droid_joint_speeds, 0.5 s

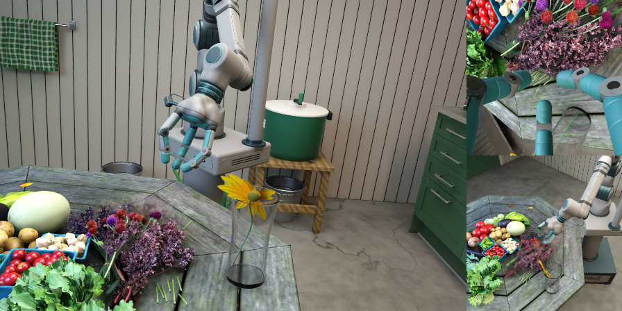R joints -58 -6 24 110 -41 38 -77, 453 379 990, 52 6 -85, -83 28 -49, 38, tips 0 -29 179, 25 14 179, -25 14 179. Camera 1110 1178 1365, -69 -64 -32, -70 71 10

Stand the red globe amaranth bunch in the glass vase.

[0.31, 0.27, -0.02, -0.22, 0.42, -0.06, 0.06, 0.79, 0.000, 0.000, 0.000, 0.000, 0.000, 0.000, 0.000, 0.000, 0.000]
